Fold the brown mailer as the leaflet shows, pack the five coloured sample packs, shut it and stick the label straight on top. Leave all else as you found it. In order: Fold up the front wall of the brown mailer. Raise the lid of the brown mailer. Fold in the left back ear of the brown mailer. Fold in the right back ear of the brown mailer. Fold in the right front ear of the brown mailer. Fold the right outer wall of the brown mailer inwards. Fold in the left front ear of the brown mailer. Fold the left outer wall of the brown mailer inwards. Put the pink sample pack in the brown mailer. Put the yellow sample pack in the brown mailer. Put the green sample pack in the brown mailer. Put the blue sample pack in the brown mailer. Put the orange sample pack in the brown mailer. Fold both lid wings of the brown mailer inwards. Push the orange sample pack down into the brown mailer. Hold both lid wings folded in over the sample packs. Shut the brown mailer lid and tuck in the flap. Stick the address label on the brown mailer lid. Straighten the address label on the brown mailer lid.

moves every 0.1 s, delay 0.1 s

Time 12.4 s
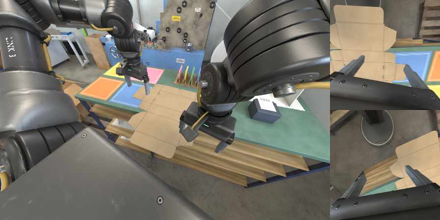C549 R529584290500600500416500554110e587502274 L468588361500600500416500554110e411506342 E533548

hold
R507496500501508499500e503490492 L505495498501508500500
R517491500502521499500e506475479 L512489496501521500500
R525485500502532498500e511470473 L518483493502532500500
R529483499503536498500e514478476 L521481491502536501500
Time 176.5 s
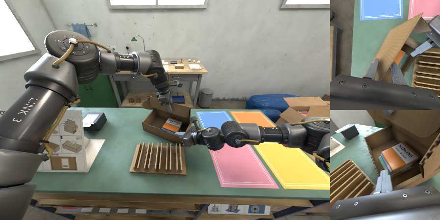C538 R517624353438555556567501574000e621568305 L510599378531594515484520403036e443520328 E506538

L494517492508506497497
L494520490507505497506
R497523510 L494523489505506498500
L493526487504506498500
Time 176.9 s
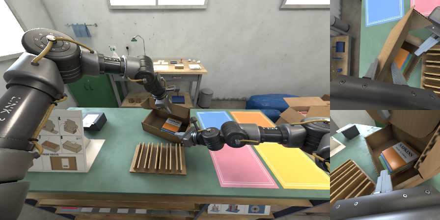C538 R517624352437555556567501574000e621569305 L509599377538588529480539410037e432519328 E506538

L494531488504506499504
L495533488504506498500
L499518495509506496500
R503508500 L499517493507506496500
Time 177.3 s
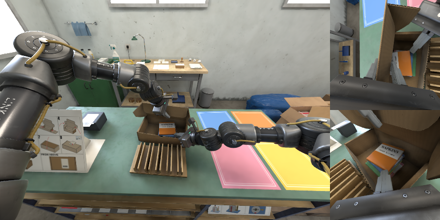C538 R516628353439557556568500574000e620569304 L508604371541585534474547415034e427520326 E506538

L500518494504504496509
R503507501
R500501502 L500502503499500500500 B500500500
L500501503499499500505
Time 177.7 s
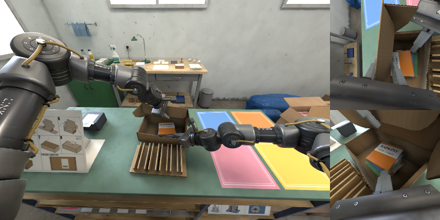C538 R516628353440556556568499573000e619570305 L507604372542583537472550418037e425520326 E506538

R500501502
L500503499501502498490
R500502500500500500500
L499506497502503498507
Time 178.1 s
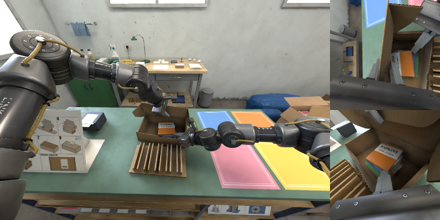C538 R515628353440556556568499573000e619570305 L507603372541584537474549417027e426519326 E506538

L498514495505505496500
L497521490509508494500
L496529485512510493500
L495534484512509493500
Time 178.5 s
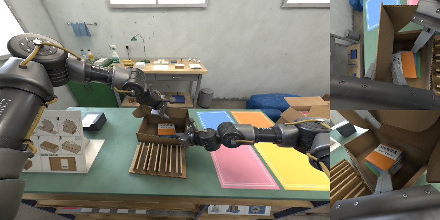C538 R515628353440556557568499573000e618570305 L507603371545579541472557423038e422521326 E506538

R500502503 L494540484511509493500
R499502503 L499502503498499500500
L499504505
hold
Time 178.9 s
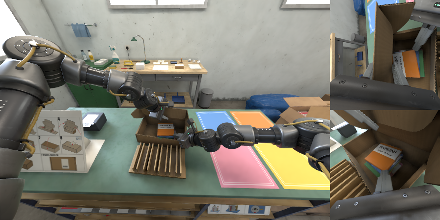C538 R515628353440556557569499573000e619570306 L506602371543578544470559425036e420522327 E506538

hold
hold
R504495497500500500500 L495495491496497498508
R509490493 L490488485490492500500
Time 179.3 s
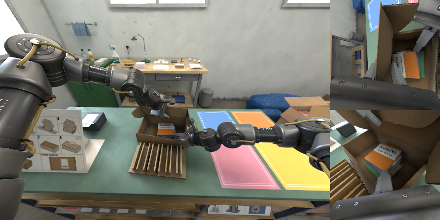C538 R515627353440556557568499573000e619570305 L507602371545578544471560425035e422521326 E506538

R517482486 L485482482486489501500
R521475479 L486479482485488501508e497476489
R526468472 L489482485484492502500
R527466470 L495486489484496503500
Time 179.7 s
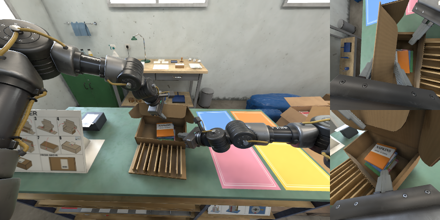C538 R522620347440556557568499573000e625565301 L502596364538586535482544412052e421515322 E506538

R528465478499504497500 L498489493483500503500
R528464490499508495540e507446491 L500489495484500503500
R525464505498513491540e487432504 L498487495485500503500
R524466517497517488540e469423511 L497483495487500502510
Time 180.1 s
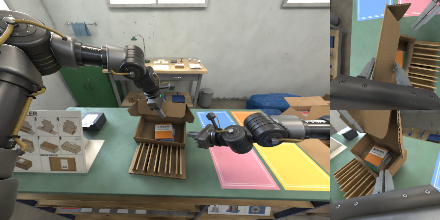C538 R532607340446559560573497569011e632551294 L501592361534593516482523404052e423511321 E506538

R523466525497520485500 L493469501490498500500
R523469527497520486500 L487458506493494498500
R516478519498514490500 L471458507498488493500
R508489509499507495500 L457469505503482489500
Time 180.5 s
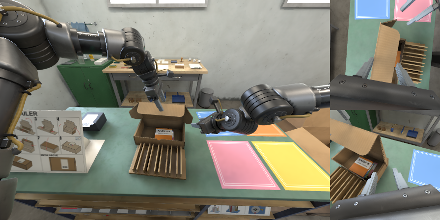C538 R541595348471568567585486550043e620524298 L498580362534594506486511402062e425507318 E506538

L445485502506479487500
L440497501506479487482
L439505501506479487500e423523471
L441510501506479486500
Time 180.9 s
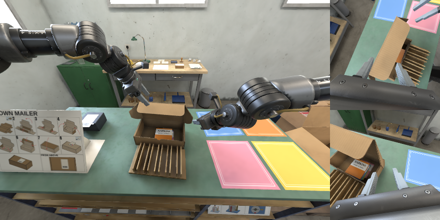C538 R542594349475569568587484548043e616519298 L478574363545586523515518403060e399509311 E506538

L447520502507478486500
R501500499 L453532504507478486500
L462545508506478486500
L470548509505480487500
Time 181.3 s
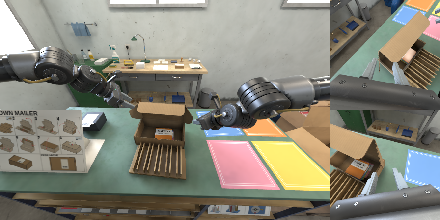C538 R542593349475569568587484548043e616519298 L458583364551574544545521413044e374522300 E506538

L482535507504487492500
L493516503502494497500
hold
L502499499500500500500
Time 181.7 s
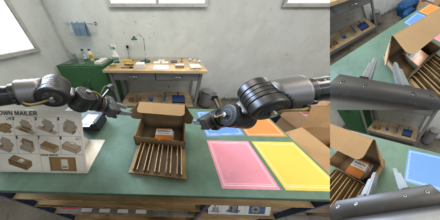C538 R542594349475569568587484548043e616519298 L452594366550567555560519422044e365536296 E506538

hold
hold
hold
L501500501
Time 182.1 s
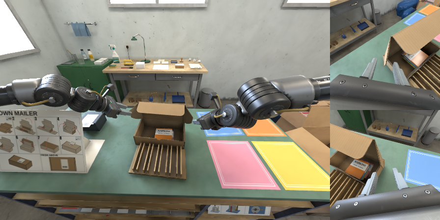C538 R542594349475569568587484548043e616519298 L452594366550567555560519422044e365536296 E506538

L502500501
hold
hold
hold
R496502503 L498502497500498500500e499497498
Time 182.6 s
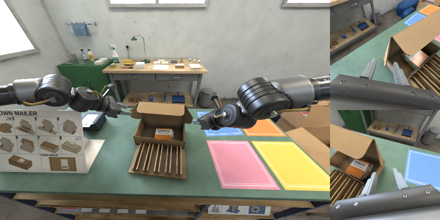C538 R542594349475569568587484548043e616519298 L452594367550567555560519422044e365536296 E506538

R492504506499499501500 L496504495499497500500
R490505508499498501500 L495505493499496500500
R489506509499497501500 L495507495499496500500
R490512513 L502512502
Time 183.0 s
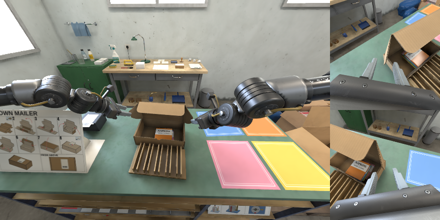C538 R540595351474570567586485549043e614520300 L451595365548567556562518424044e365535296 E506538

R491518517 L509518510
R491522521 L514522516
R493521521 L514522517
R495514513 L509514511
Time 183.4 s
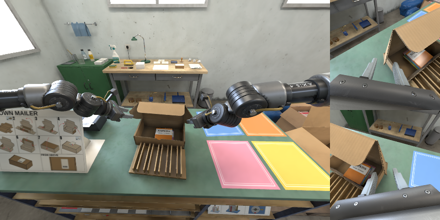C538 R536600357473570566585486550043e612527304 L453601368547568557564518425044e367537300 E506538

L504506504
hold
R500498499
hold
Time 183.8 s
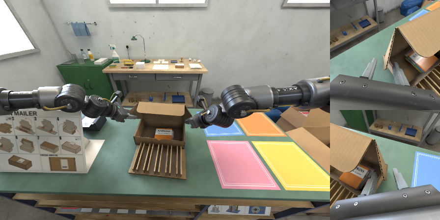C538 R535604360473570566585486550043e611530306 L456605371547568557564518425044e370539303 E506538

R500500501500500500460 L500500501500500500460
R500500500500500500460 L500500501500500500460
R500500499500500500460 L500499500500500500460
R500500499500500500460 L500499499500500500472
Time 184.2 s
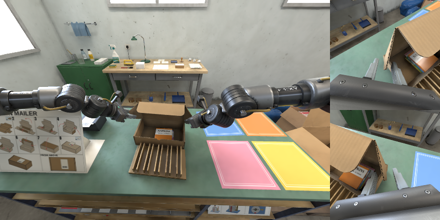C538 R535604360473570566585486550042e611530306 L456605371547568557564518426028e370539303 E506538

R500500500500500500472
hold
hold
hold
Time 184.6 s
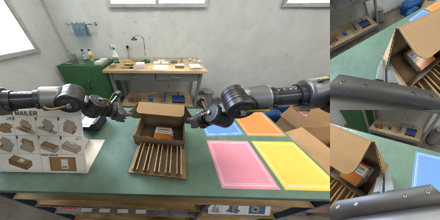C538 R535604360473570566585486550002e611530306 L456604371547568557564518425002e370539303 E506538

R502500502 L502500502499499501500
R506499506498500501500 L506499506498499501500
R511498513497500501500 L511498511497499501500
R517497519495499501500e511499493 L516498517495500501500
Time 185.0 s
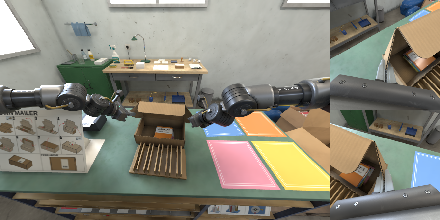C538 R536604362473571565585487551002e612531306 L457604372547569556565517425002e371539304 E506538

R521497523494499501500 L520498521494499501500
R522497525493499501500 L522497523494499502500e533486523
R522497525494500502500 L522497523494499502500e534487522
R522497525494500502500 L521497523494499502500
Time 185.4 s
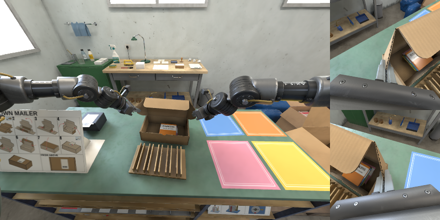C538 R543603370471576559584491553002e616530303 L464603380546573550565511425002e380535312 E506538

R519497522495500501500 L519498521494499501500
R515498518496500501500 L515499516496499501500
R509499511 L509499510497499501500
R504499505
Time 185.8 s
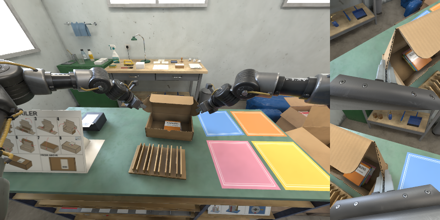C538 R550602378470579553584496554002e617531302 L471602387545577545566506425002e391532318 E506538

R501499501500500501500 L501500501
hold
hold
R500496501497500501500 L500497501497500501500
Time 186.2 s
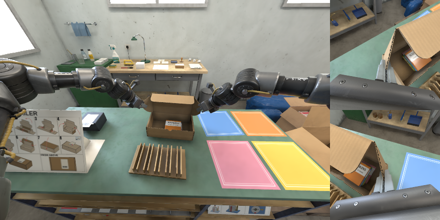C538 R551602379470580553584496554002e617531303 L471602388544577545566506425002e393532319 E506538

R500493502494500502500 L499494501494500501500
R500492503489500502500 L500492503489500502500
R500493502485501503500 L500494503485500503500
R501495502481501503500 L500496503481500503500
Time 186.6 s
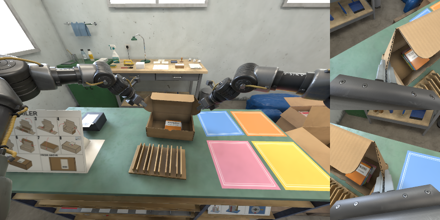C538 R551600380469584544584503554002e615530303 L471600388544582537566499424002e396530320 E506538

R501497503480500503500 L500499503480500503500
R500499503480500503500 L500501503480500503500
R500500503481501502500 L500502503481500503500
R500501502484501502500 L500503502484500503500
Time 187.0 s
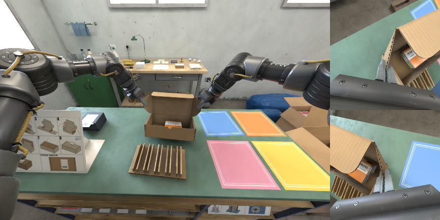C538 R551599380466592521584519551002e604528308 L471600389541590514565481427002e408528324 E506538

R500502502487501502500 L500503501487500503500
R500501501492500502500 L500502500492500502500
hold
hold
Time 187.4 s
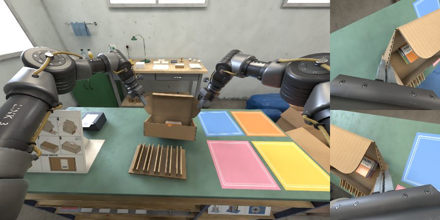C538 R551600381465593507584528547002e591528313 L471601390540592500566471431002e421528328 E506538

hold
hold
hold
hold
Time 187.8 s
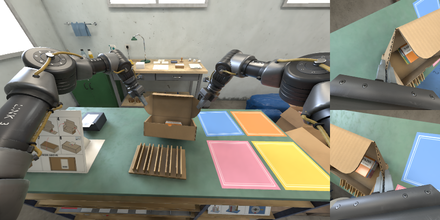C538 R551600381465593507584528547002e591528313 L471601390540592500566471431002e422528328 E506538

R501499500 L500500499
hold
hold
L500500499
hold
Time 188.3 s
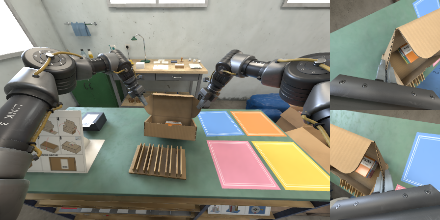C538 R551600381465593507583528548002e591528313 L472601390540592500566471431002e421528328 E506538

hold
R500498499503501500500 L499497499501501501500
R500497498508501500500 L499495498503501501500
R501496498513501499500 L499494497508501500500
R501496497517500499500 L499496495513500500500
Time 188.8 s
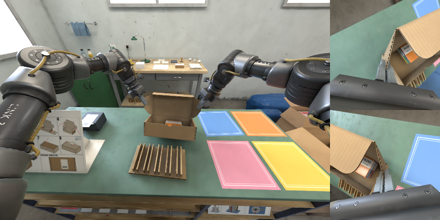C538 R551600380465593512584525548002e594528312 L472600390540592503566474429002e420527327 E506538

R500496497521500498500 L498497495517500499500
R499498497522500498500 L498499495518500498500
R499500497522500498500 L498502496518500498500
R500503497520500498500 L499504496517500498500
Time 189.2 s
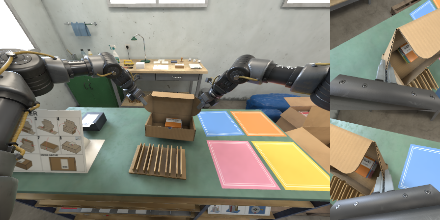C538 R551599380468588535584510553002e608529307 L471599389542587525565491425002e405528323 E506538

R500506498517500499500 L500507497514500499500
R500507498513501499500 L500508497510498499500e487505495
R497505497509507500500e502501499 L501506496505492499500
R494502496505514500500e492496504 L503503495502485499500
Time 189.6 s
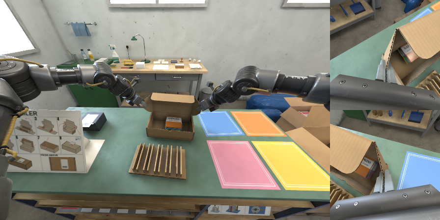C538 R551601379470580551585498553002e616532303 L471601388543580542566504425002e395531320 E506538

R492501496503519501500 L505501493499480499500
R492501497502519501500 L507501493498479499500
R492501497502519501500 L508501494498479499500
R493501498502519501500 L508501494498479499500
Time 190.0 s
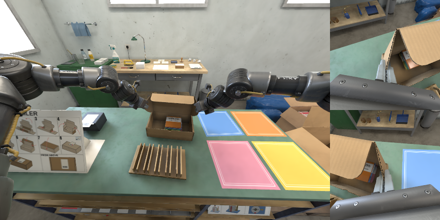C538 R548602377482579559595498532002e612530305 L474602386533578553583504444002e398530321 E506538

R492501498502519501500 L509501495498479499500
R492501499501519501500 L509501495498479498500
R492501499501519500500 L509501496498479498500
R492501500502519500500 L509501496498479498500
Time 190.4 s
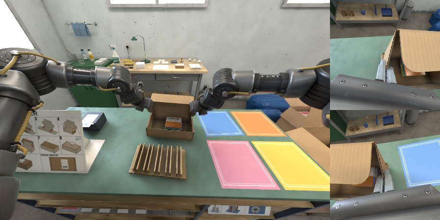C538 R545602377496578562600500507002e602528309 L477602384518577561595502469002e408527324 E506538

R492501500502518500500e462494510 L509501497499479498500
R493501500502517501500e462492508 L509500498499480498500
R495501500501512500500e472492504 L506500499499487499500
L503499499498494499500
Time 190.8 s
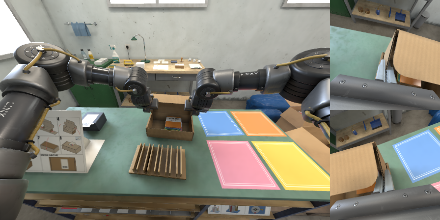C538 R542602376509578562599502483002e589526313 L480602383503577564600500496002e422525327 E506538

R500501500
hold
hold
R501505497506500498500 L500503495504500499500
R500508493512500498500 L499507492510500498500
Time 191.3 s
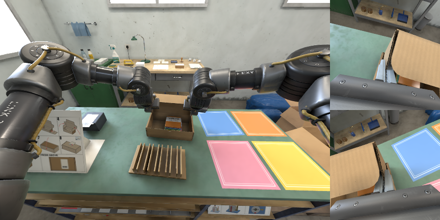C538 R541601376511578562598502481002e586524313 L480602383501577564600500498002e425525327 E506538

R499511490516500497500 L498510489513499497500e503507503
R499511490515501497500e481503505 L498510490513499498500e508506503
R500511491515501497500e473498504 L499509491513500498500
R500512492515501497500e468502505 L499510491514500498500
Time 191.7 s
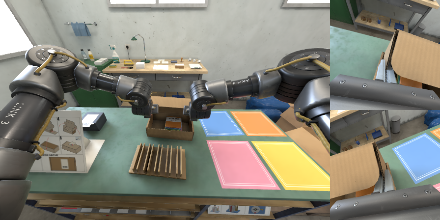C538 R541604374512566574598503481002e584526314 L480605380503566575600498498002e426527328 E506538

R500512492514501497500e462505506 L499511491513500498500e526507504
R500512494514501497500e457507505 L499510493512500498500e534503503
R501509495509500498500e466504503 L500506495508500499500
R501505498504501499500
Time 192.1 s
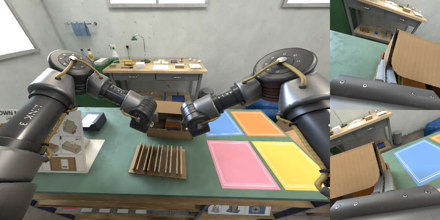C538 R541608371513550586598504482002e571527316 L480609377504549587600496497002e436530330 E506538

hold
hold
hold
L500500499499500499528
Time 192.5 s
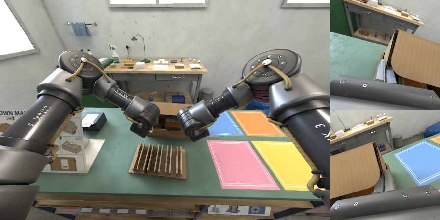C538 R541609370514546587598505482002e567527316 L480610377504546588600496497002e440531330 E506538

hold
hold
hold
hold
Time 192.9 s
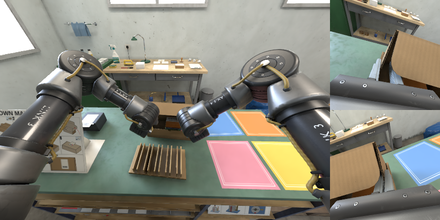C538 R541609370514546588598504482002e566528316 L480610376505547588600496497030e439531330 E506538

hold
L501495491e514488496
L500487474e539468487
L500477460500501500532e562449473
